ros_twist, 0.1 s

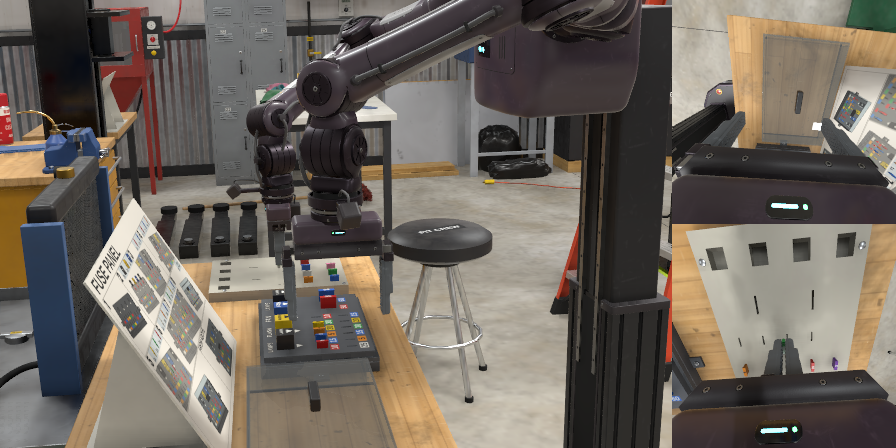R 457 -337 32, 0 0 -100, -12 -99 0, 4. L 475 314 164, 0 0 -100, 99 -12 0, 110. Base. Camera 697 1354 565, -20 -94 -26, -98 22 -3

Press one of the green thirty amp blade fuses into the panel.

right_twist: {linear: {x: -0.006, y: 0.210, z: 0.027}, angular: {x: 0.00, y: 0.00, z: 0.00}}
right_gripper: {position: 0.000}
left_twist: {linear: {x: 0.000, y: 0.000, z: 0.000}, angular: {x: 0.00, y: 0.00, z: 0.00}}
left_gripper: {position: 0.110}
cmd_vel: {linear: {x: 0.000, y: 0.000}, angular: {z: 0.00}}
